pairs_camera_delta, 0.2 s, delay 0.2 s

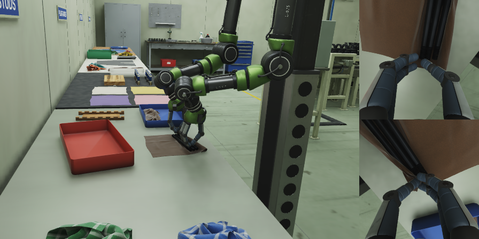R -13 45 1455, -5 98 20, -99 -6 8, 0, tips 0 -6 146, 12 4 147, -12 4 147. L 43 93 1283, -17 93 31, 89 0 46, 5, tips 0 12 145, 12 -10 146, -12 -11 146. Base. Camera 1316, 4 -96 -29

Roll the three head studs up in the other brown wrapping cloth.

R: position x=+3 y=-2 z=+0 rotation rx=-1.5 ry=+1.0 rz=+0.5 grip=+1 thumb thumb_x=+0 thumb_y=+25 thumb_z=-14 index index_x=+0 index_y=-19 index_z=-11 middle middle_x=+0 middle_y=-18 middle_z=-9 | L: position x=+30 y=+0 z=+14 rotation rx=-4.9 ry=+2.7 rz=+10.3 grip=+2 thumb thumb_x=+0 thumb_y=+1 thumb_z=+0 index index_x=+0 index_y=-1 index_z=+0 middle middle_x=+0 middle_y=+0 middle_z=+0 | base forward=+0 left=+0 turn_left=+0.0
